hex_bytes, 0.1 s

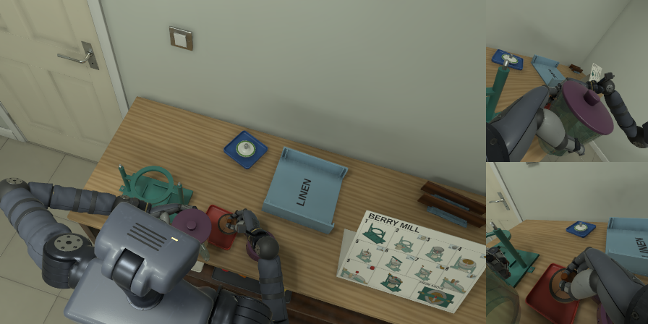R 55 1304 536, -65 74 17, 26 0 97, 2, tips 15 36 124, 15 61 125, 7 45 63, -10 43 55, -22 42 51. L -85 1231 473, 69 31 -66, -70 2 -72, 96, tips 15 10 123, 21 -110 121, 4 -109 123, -13 -106 122, -28 -104 102. Base. Camera 1399, 7 85 51, 100 -8 0

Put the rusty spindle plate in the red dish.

81A82F8CF8438037BCFFF800800800800800800800800800800800800800800800800800800800800800104800800800800800800800800800800800800800800800800800800
